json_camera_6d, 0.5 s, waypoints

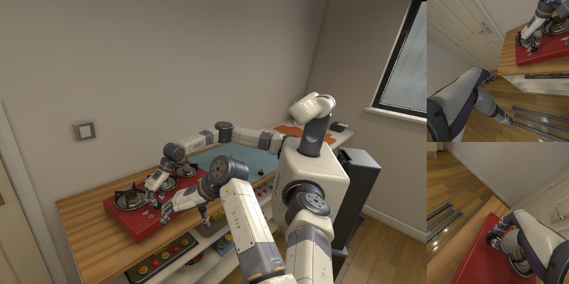R -237 253 882, -7 92 39, -64 25 -72, 8, tips 16 34 124, 24 57 125, 6 57 125, -10 43 56, -22 42 51. L -74 225 602, -6 90 42, 97 15 -17, 96, tips 15 12 123, 21 -106 124, 4 -106 125, -13 -107 122, -28 -104 102. Base. Camera 754, 6 -90 -42
{"right": {"position": [-0.237, 0.253, 0.882], "rotation": [0.764, 0.300, -0.572, -0.641, 0.253, -0.725], "gripper": 0.008, "thumb": [0.016, 0.034, 0.124], "index": [0.024, 0.057, 0.125], "middle": [0.006, 0.057, 0.125], "ring": [-0.010, 0.043, 0.056], "little": [-0.022, 0.042, 0.051]}, "left": {"position": [-0.074, 0.225, 0.602], "rotation": [0.221, -0.401, 0.889, 0.973, 0.149, -0.174], "gripper": 0.096, "thumb": [0.015, 0.012, 0.123], "index": [0.021, -0.106, 0.124], "middle": [0.004, -0.106, 0.125], "ring": [-0.013, -0.107, 0.122], "little": [-0.028, -0.104, 0.102]}, "base": [0.000, 0.000, 0.000]}

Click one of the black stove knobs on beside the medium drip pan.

{"right": {"position": [-0.262, 0.273, 0.870], "rotation": [0.763, 0.305, -0.571, -0.642, 0.247, -0.726], "gripper": 0.000, "thumb": [0.018, 0.053, 0.117], "index": [0.022, 0.046, 0.122], "middle": [0.006, 0.048, 0.121], "ring": [-0.011, 0.043, 0.056], "little": [-0.021, 0.041, 0.051]}, "left": {"position": [-0.074, 0.224, 0.602], "rotation": [0.221, -0.402, 0.888, 0.973, 0.149, -0.174], "gripper": 0.096, "thumb": [0.015, 0.012, 0.123], "index": [0.021, -0.106, 0.124], "middle": [0.004, -0.106, 0.125], "ring": [-0.013, -0.107, 0.122], "little": [-0.028, -0.104, 0.102]}, "base": [0.000, 0.000, 0.000]}
